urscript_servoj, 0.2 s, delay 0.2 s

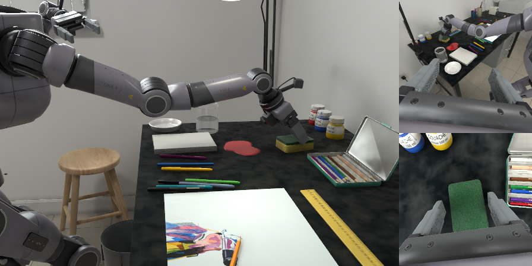R joints 59 26 33 39 -11 -64 170, 612 -639 793, 51 -32 -80, -52 -85 2, 81. L joints 53 25 -20 112 -80 82 -36, 399 50 1062, -1 -94 -33, -97 9 -23, 94. Torso joints 268. Camera -412 -1098 1158, 74 59 -32, 62 -78 0
servoj([1.0350, 0.4451, 0.5700, 0.6836, -0.1930, -1.1106, 2.9604]) # right
rq_move(35) # right
servoj([0.9279, 0.4312, -0.3510, 1.9569, -1.3908, 1.4229, -0.6203]) # left
rq_move(0) # left
set_torso([0.268])

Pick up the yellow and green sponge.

servoj([1.0369, 0.4530, 0.5711, 0.6356, -0.1931, -1.0673, 2.9641]) # right
